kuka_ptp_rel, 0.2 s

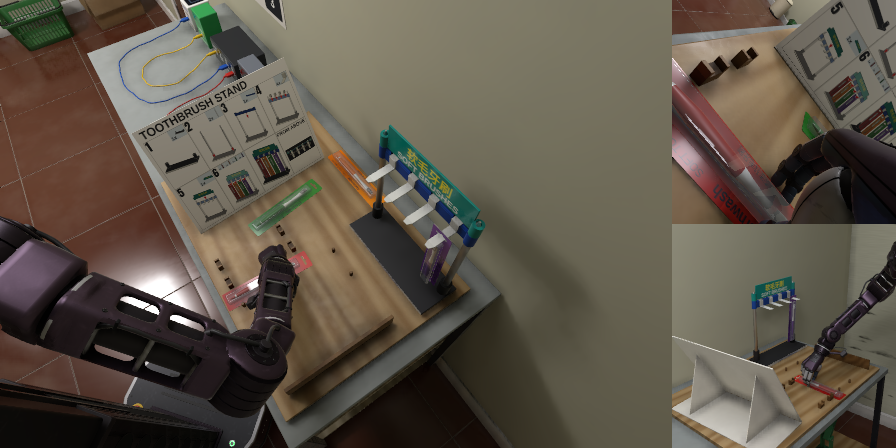R joints -11 61 -32 94 73 -17 -49, 339 -309 30, 16 -13 -98, 66 75 1, 23, tips 13 20 104, 20 60 105, 6 51 105, -8 34 53, -18 33 48. Torso joints 847. Base. Camera 14 -584 893, 49 17 -86, 27 -96 -4

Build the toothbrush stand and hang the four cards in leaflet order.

PTP_REL {A1 -0.51, A2 0.27, A3 0.56, A4 0.82, A5 -1.15, A6 -0.24, A7 1.31}
GRIP(7.7)
SET_index({index_x -0.1, index_y -1.8, index_z 0.1})
SET_middle({middle_x -0.7, middle_y -1.6, middle_z -0.8})
SET_little({little_x -0.1, little_y 0.0, little_z -1.0})
